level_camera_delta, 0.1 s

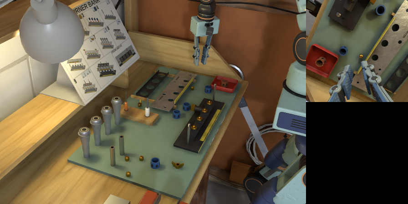R 204 671 1407, -2 100 8, -93 1 -36, 22. Base. Camera 835, 1 53 85, 100 -2 0

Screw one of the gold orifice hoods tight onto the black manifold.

R488537510495451497500 B500500500
